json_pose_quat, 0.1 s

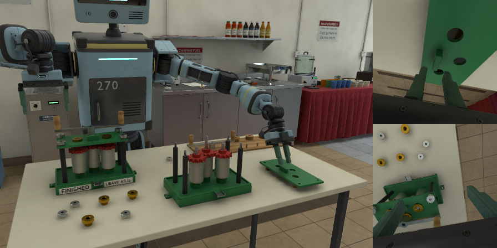R 442 -303 327, 0 1 -100, -1 -100 -1, 110. L 602 558 76, 50 -3 -87, 5 100 0, 29. Base. Camera 1473 -272 540, -88 39 -27, 40 91 1
{"right": {"position": [0.442, -0.303, 0.327], "rotation": [0.003, -1.000, 0.005, 0.001], "gripper": 0.110}, "left": {"position": [0.602, 0.558, 0.076], "rotation": [0.258, 0.022, 0.966, -0.008], "gripper": 0.029}, "base": [0.000, 0.000, 0.000]}

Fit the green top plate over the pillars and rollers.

{"left": {"position": [0.602, 0.558, 0.056], "rotation": [0.258, 0.023, 0.966, -0.004]}}
